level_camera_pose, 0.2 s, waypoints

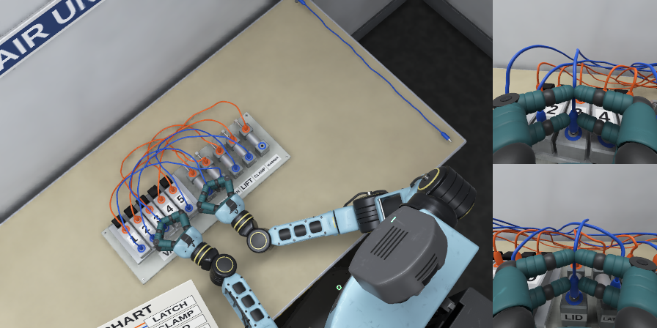R -187 1610 503, -70 -3 72, 72 0 70, 0, tips 19 -6 109, 19 7 109, -19 11 108, -19 -12 108. L -306 1613 401, -79 2 61, 61 1 79, 0, tips 19 6 109, 19 -8 109, -19 -13 108, -19 10 108. Base. Camera 1703, -4 94 33, 100 4 0
R453903376430497572572500570000t500500500i500500500m500500500r500500500 L423903350421502561561501579000t500500500i500500500m500500500r500500500 B500500500

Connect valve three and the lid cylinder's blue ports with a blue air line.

Rt500502498i500498498m500498499r500504498 L423904350421503561561501579000t500498499i500503497m500503498r500498498
